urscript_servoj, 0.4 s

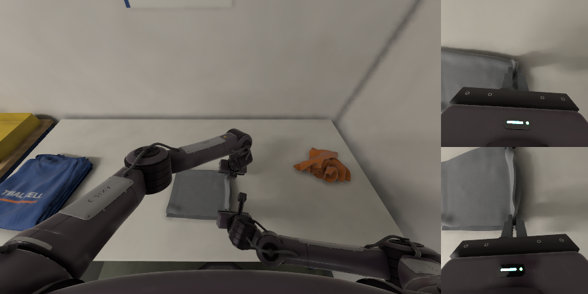R joints 21 40 -86 116 22 -65 72, 360 -33 833, 54 17 -82, -1 -98 -20, 6. L joints 66 -8 -93 46 -73 -37 140, 539 -35 832, 27 20 -94, 0 -98 -21, 8. Torso joints 808. Base. Head 0 50. Camera 132 -5 1515, 64 0 -77, 0 -100 0
servoj([0.3683, 0.6943, -1.4971, 2.0260, 0.3772, -1.1276, 1.2561]) # right
rq_move(240) # right
servoj([1.1437, -0.1419, -1.6175, 0.8115, -1.2711, -0.6512, 2.4507]) # left
rq_move(237) # left
set_torso([0.808])
set_base([0.000, 0.000, 0.0000])
set_head([-0.0015, 0.8721])

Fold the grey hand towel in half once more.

servoj([0.5732, 0.5227, -1.6430, 2.0355, 0.4233, -1.4682, 1.2414]) # right
rq_move(243) # right
servoj([1.1762, 0.1471, -1.5119, 1.2026, -1.3060, -0.6111, 2.5194]) # left
rq_move(245) # left
set_base([0.000, 0.000, -0.0002])
